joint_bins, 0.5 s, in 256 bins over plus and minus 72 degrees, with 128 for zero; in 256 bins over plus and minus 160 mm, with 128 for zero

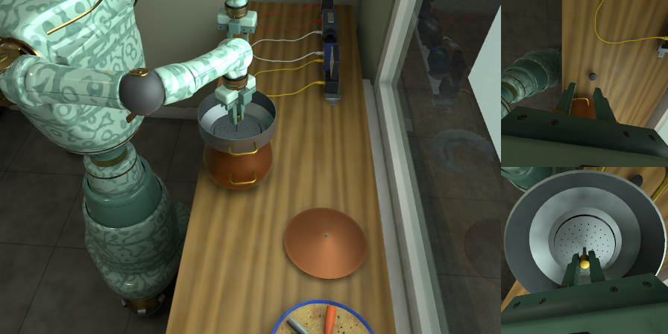R joints 98 -6 -104 74 -111 93 -109, 442 86 218, 1 -1 -100, 34 94 -1, 16. L joints 101 78 -97 131 124 -108 8, 338 333 266, 0 1 -100, 98 19 0, 34. Torso joints 396. Base. Camera 840 -753 1068, -26 61 -75, 92 39 0

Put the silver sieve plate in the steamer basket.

124 127 126 126 127 125 129 0 128 128 128 128 128 128 128 80 128 128 128 128
